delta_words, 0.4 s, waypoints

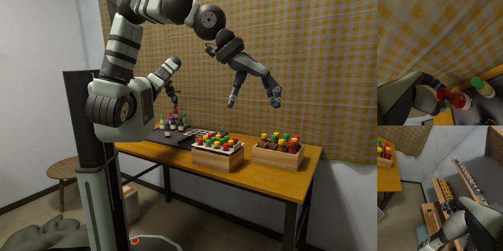R 144 92 508, 0 100 0, 99 0 -10, 81, tips 13 -10 103, 18 89 104, 3 90 105, -11 90 102. L -115 294 1642, 1 100 0, -23 0 -97, 21, tips 13 -23 104, 20 -57 105, 5 -56 105, -8 -34 49. Base. Camera 472, -1 27 96, 100 4 0

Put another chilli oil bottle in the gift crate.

R right 0 tipaway 0 L right 39 up 77 near 43 tipaway 0 close 15t501489497i499505499m499506498r500500499 B500499500
